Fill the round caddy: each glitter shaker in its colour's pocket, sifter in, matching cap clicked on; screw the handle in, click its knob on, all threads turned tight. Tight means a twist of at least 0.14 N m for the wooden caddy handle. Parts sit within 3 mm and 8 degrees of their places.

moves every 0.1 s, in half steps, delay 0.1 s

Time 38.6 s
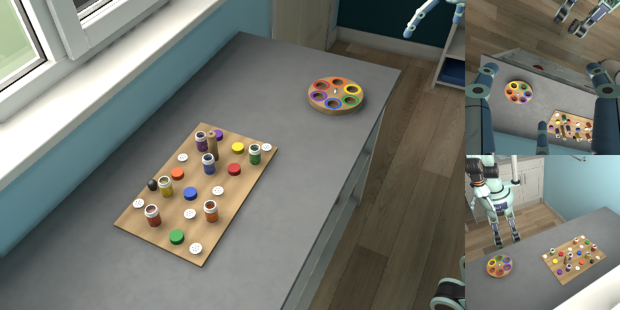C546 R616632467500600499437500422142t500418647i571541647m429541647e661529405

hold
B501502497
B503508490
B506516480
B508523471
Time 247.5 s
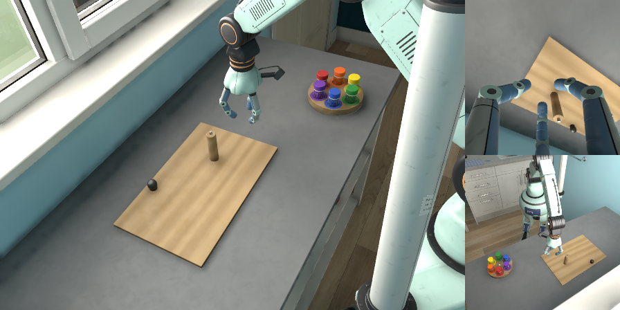C546 R495679460500600500458500409043t500470646i526515647m474515647e545564411

R421496461500476500500
R441496470499482503500
R461498481499486503500
R480498489
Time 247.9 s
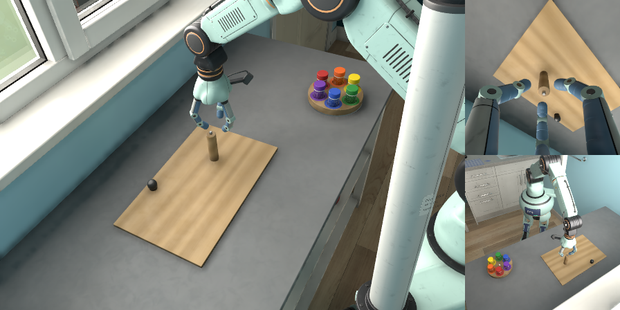C546 R478678452500600500475500403043t500470646i526515647m474515647e536568407

R492500495500498500500
hold
hold
R498510501
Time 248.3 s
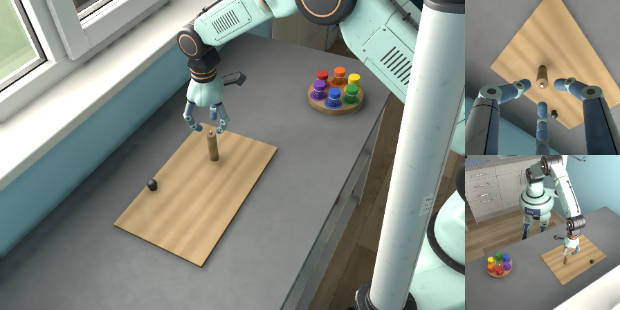C546 R475677450500600500478500402043t500470646i526515647m474515647e535569407

R497524499
R497538499
R498546501
R498546501
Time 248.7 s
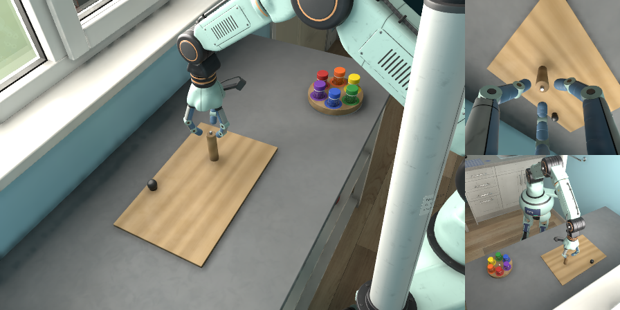C546 R474682450500600500478500402043t500470646i526515647m474515647e533572407

R500540500
R500528500
R500516500
R500508500
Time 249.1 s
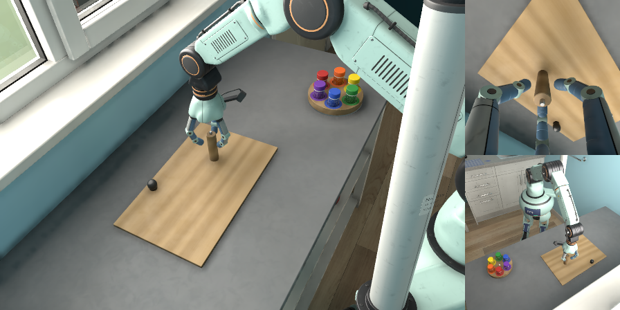C546 R474691451500600500478500402043t500470646i526515647m474515647e531577409

hold
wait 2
Rt500504500i496498500m505497500
hold
Rt500504500i496498500
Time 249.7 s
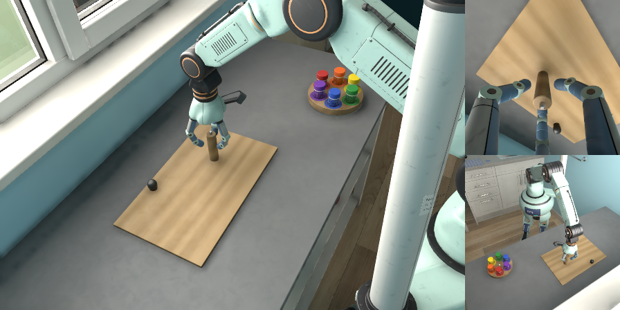C546 R474692451500600500478500402040t500472646i525514647m476514647e531577409

Rt500504500i496498500m505497500
Rt500504500i496498500m505497500
Rt500504500i496498500m505497500
Rt500504500i496497500m505497500
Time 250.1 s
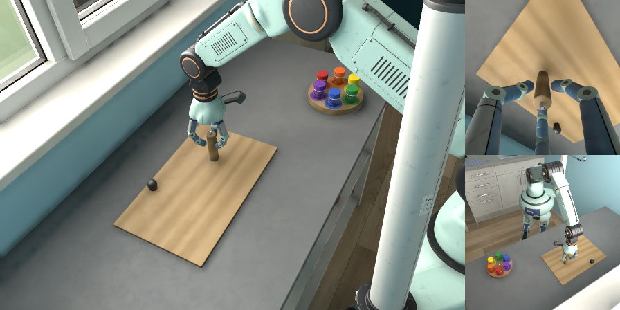C546 R474692451500600500478500402029t500477646i520512647m482510647e531577409

Rt500504500i496497500m505497500
Rt500504500i496497500m505497500
Rt500502499i495498498m505497497
Rt500508496i488494494m512493493
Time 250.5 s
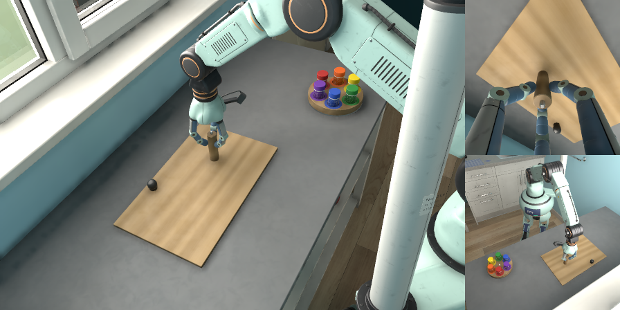C546 R474691451500600500478500402023t500480647i518510647m485508648e531577409

Rt500513493i482490489m518490488
R500492500t500515493i481490489m519490488
R503478501
R519468512
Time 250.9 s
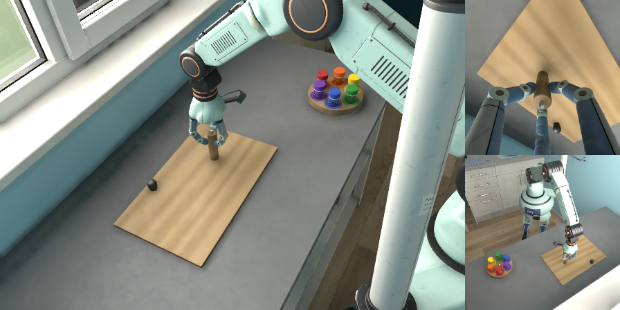C546 R474689451500600500478500402020t500481646i516509646m486508646e532576409

R548468530
R571466546
R583470554
R586474556
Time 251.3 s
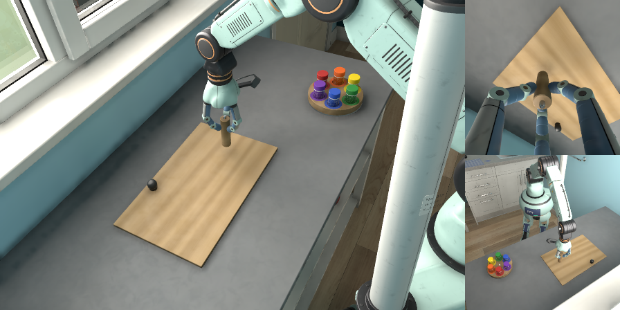C546 R488682459499600500478500402020t500481646i516509646m486508646e541569412

R589476557
R587476558
R587476558
R587478558
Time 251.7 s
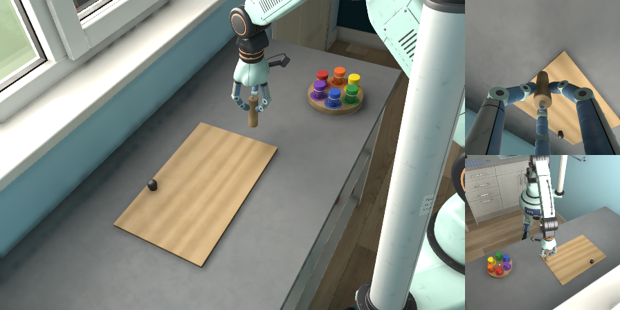C546 R505678470499600500478500402020t500481646i516509646m486508646e549565415

R591478560
R592478557
R589480557
R590480558
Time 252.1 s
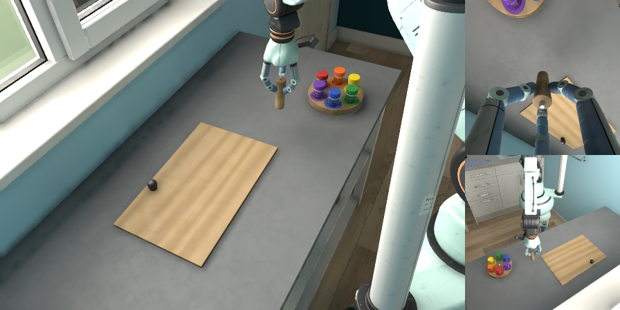C546 R525673483499600500478499402020t500481646i516509646m486508646e559562420

R590480558
R589482557501498497500
R589486557
R591490560
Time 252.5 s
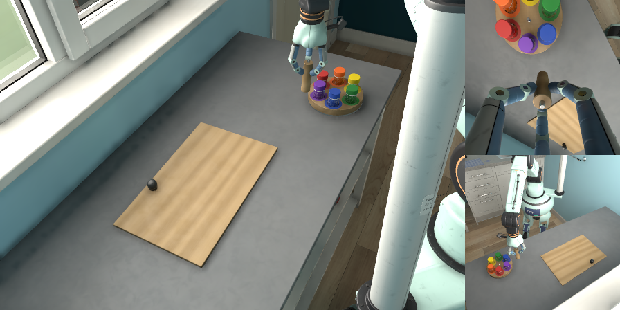C546 R547669497500600500479500402020t500481646i516509646m486508646e571563426

R588496559
R585504554
R573514545i482489489m518490489
R551522532
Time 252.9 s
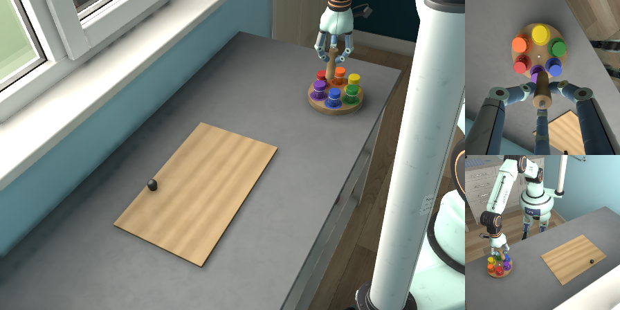C546 R563669508500600499479499402020t500481646i516509646m486508646e577568430

R527526519
R510520508
hold
hold
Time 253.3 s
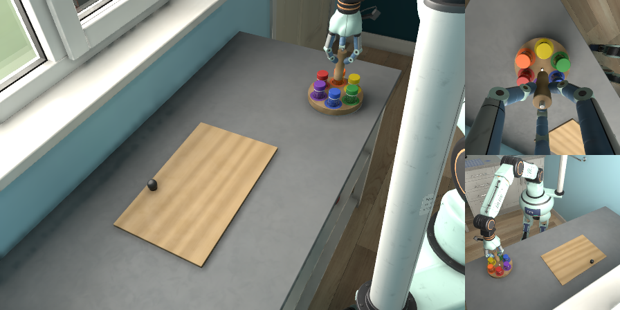C546 R569674511500600499479499402020t500481646i517509646m486508646e581573434

hold
R499510498502500499500
R499520498503500498500
R496530498502500496500
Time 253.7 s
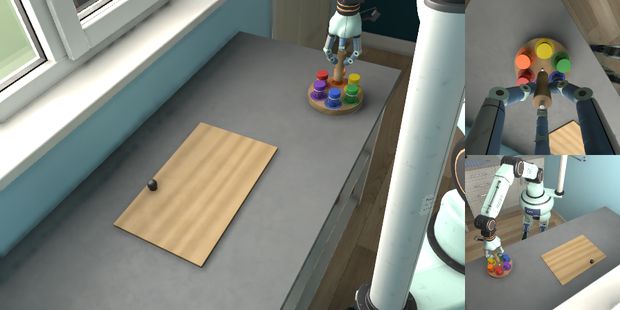C546 R568675511500600501479501402020t500481646i517509646m486508646e581573434

R497536499502500496500
R497536499
R500528500502500499500
R500524500
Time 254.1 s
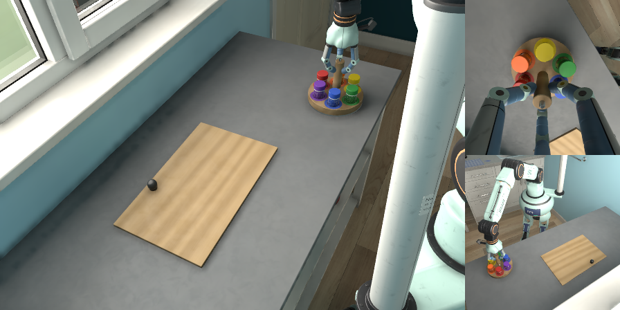C546 R568682511502600502479502402020t500481646i517509646m486508646e579576435

R500520500
R500514500
R500508500
R500504500
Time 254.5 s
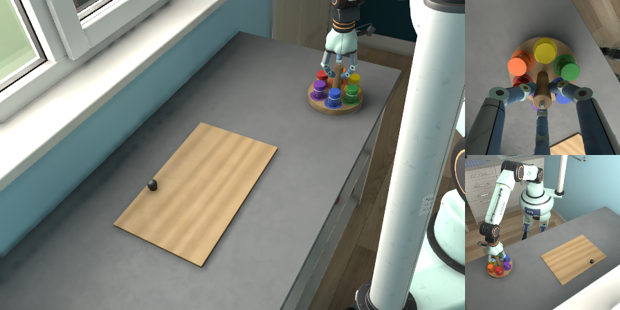C546 R568686511503600502479503402020t500481646i517509646m486507646e579578436

hold
hold
R500502500500516500500
R500502500500532500500
R500504500500536500500i482490490m517491490
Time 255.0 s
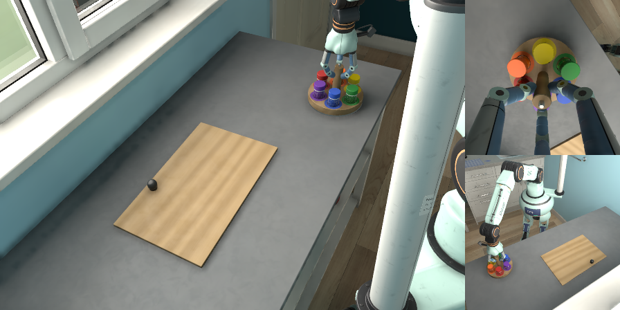C546 R568686511503600502468503405020t500481646i517509646m486507646e579578437

R500504500500536500500
R500504500500536500500
R500504500498538501500
R500504500499538503500
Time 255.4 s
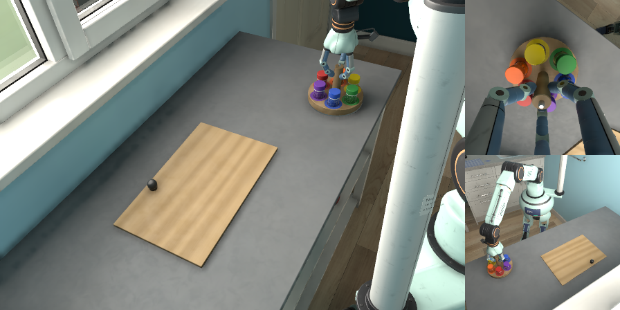C546 R568686511504600502446503416020t500481646i517509646m486507646e579579437

R500504500501538502500
R500504500500538500500
R500504500500536500500
R500504500500538500500
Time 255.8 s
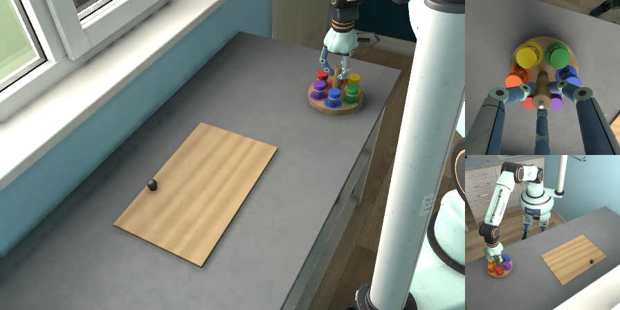C546 R568686512503600501423503437020t500481646i517509646m486507646e579580437

R500504500498538501500
R500504500498538501500
R502504499500538500500
R502504499500538500500
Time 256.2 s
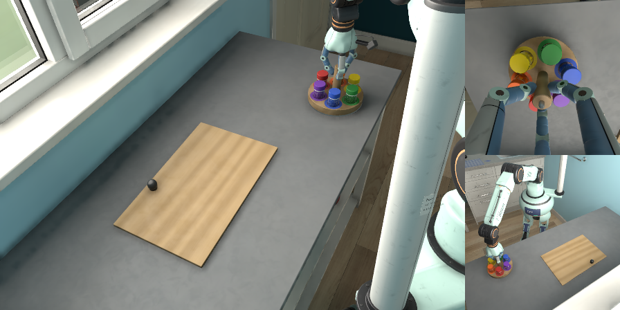C546 R568686512503600499409503458020t500481646i517509646m486507646e579580438

R500504500500536500500
R502504499500536500500
R502504499498538501500
R502504499498538501500
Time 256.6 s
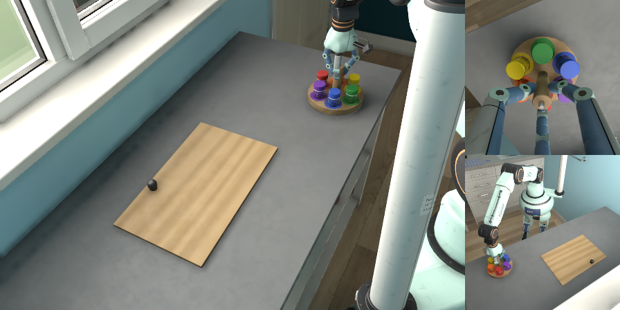C546 R568686512503600498401503488020t500481646i516509646m486508646e579581438

R502504499500536500500
R501504497501536502500
R501504497501538502500
R502504499500538500500
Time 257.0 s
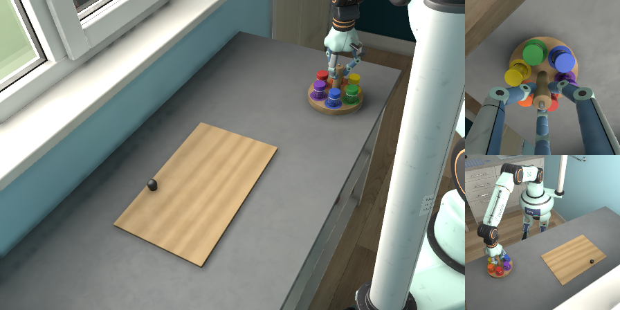C546 R568686512502600498401502512020t500481646i516509646m486508646e579581438

R500504500498538501500
R500504500498536501500t500514493i482490490m517490490
R502504499500538500500
R501504497500538500500
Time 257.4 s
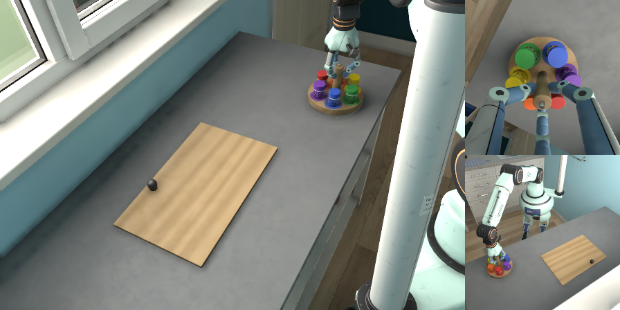C546 R568686512502600497409503542020t500481646i516509646m486508646e580582438

R499504498500536500500
R500504500500536500500
R502504499500538500500
R502504499498536501500
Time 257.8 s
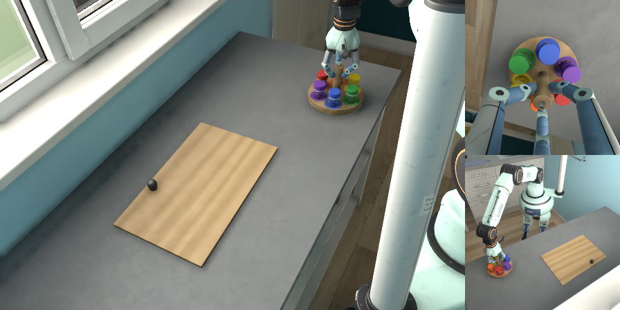C546 R569687512501600497422503563020t500481646i516509646m486508646e580582438

R500504500498538501500
R499504498500538500500
R501504497501536502500
R502504499501536502500
